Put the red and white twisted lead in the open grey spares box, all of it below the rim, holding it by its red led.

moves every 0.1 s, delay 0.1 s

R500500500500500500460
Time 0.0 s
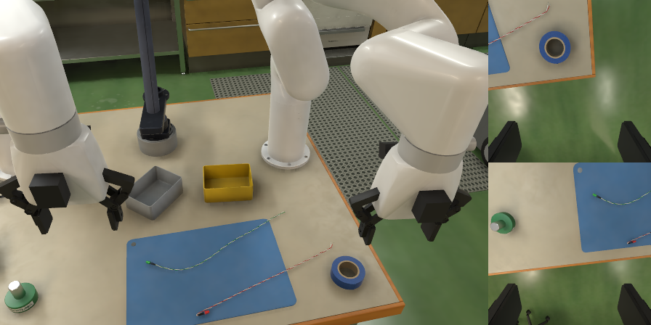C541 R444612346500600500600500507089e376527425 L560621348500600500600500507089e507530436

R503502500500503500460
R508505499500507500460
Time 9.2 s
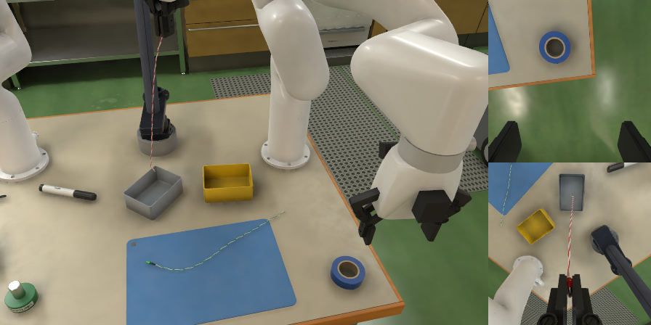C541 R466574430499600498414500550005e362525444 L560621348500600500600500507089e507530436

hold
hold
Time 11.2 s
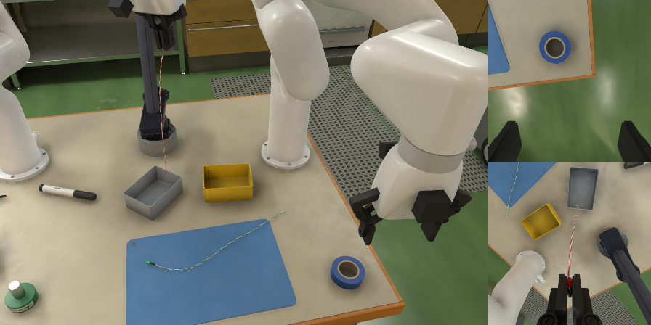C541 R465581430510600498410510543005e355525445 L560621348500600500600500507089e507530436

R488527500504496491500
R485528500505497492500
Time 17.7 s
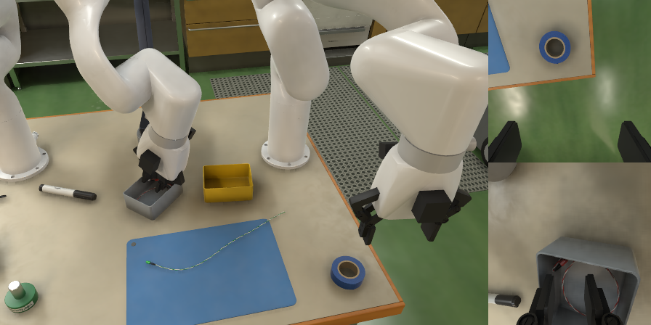C541 R453654415469593518581536454030e395531436 L560621348500600500600500507089e507530436

R500456500
R500452500
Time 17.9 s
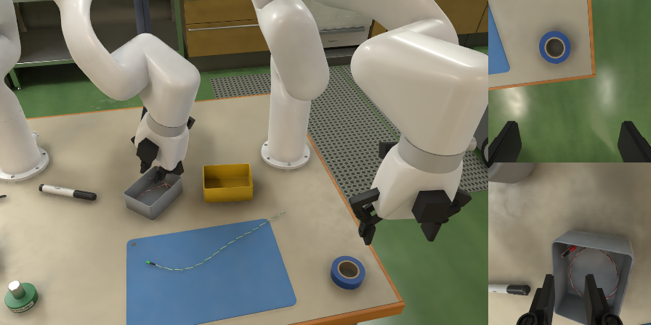C541 R453646415469593518581536454030e391529436 L560621348500600500600500507089e507530436

R500453500
R500464500
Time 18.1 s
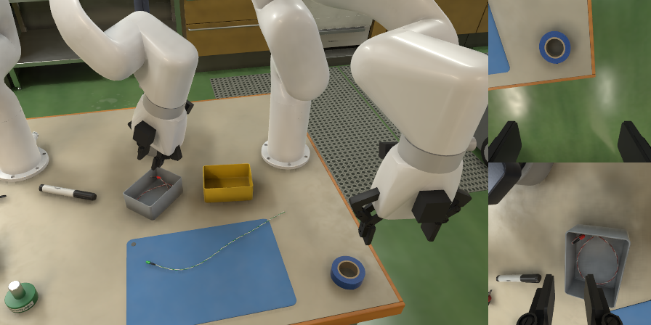C541 R453636415469594518582535454030e385527436 L560621348500600500600500507089e507530436

R500477500
R499490500
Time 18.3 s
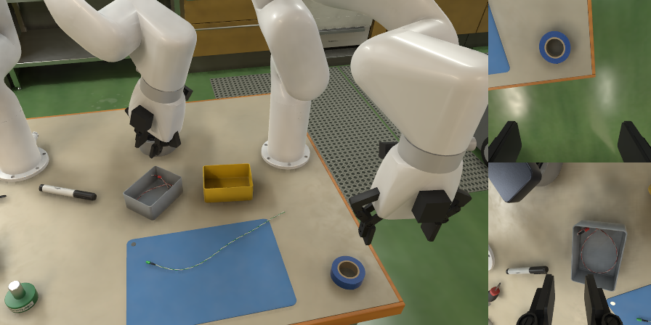C541 R453629415469594518582535454030e380526436 L560621348500600500600500507089e507530436

hold
hold
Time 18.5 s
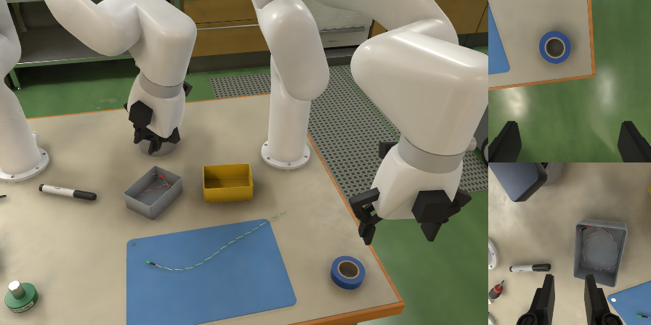C541 R453627415469593518581535454030e380526436 L560621348500600500600500507089e507530436

R500501501
hold
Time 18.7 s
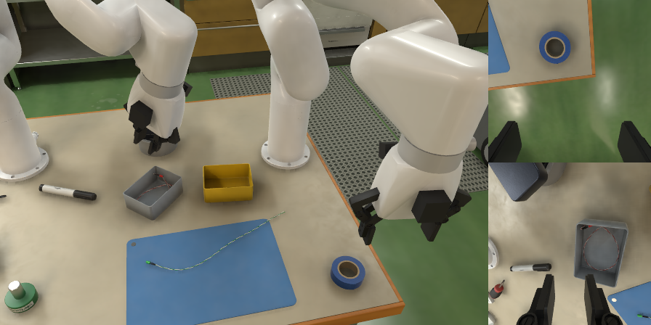C541 R453628415469593518581536454030e380526436 L560621348500600500600500507089e507530436

hold
hold
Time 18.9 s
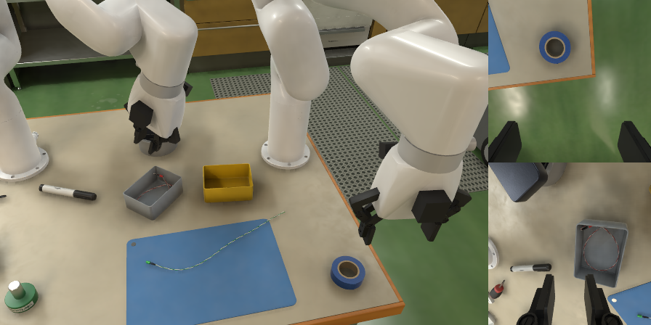C541 R453628415469593518581536454030e380526436 L560621348500600500600500507089e507530436

hold
hold
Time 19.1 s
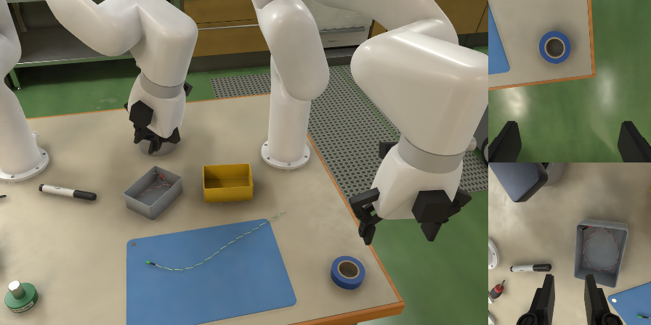C541 R453628415469593518581536454030e380526436 L560621348500600500600500507089e507530436

hold
hold
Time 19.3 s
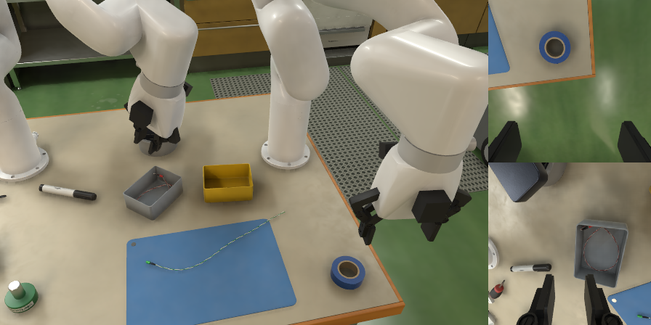C541 R453628415469593518581536454030e380526436 L560621348500600500600500507089e507530436

hold
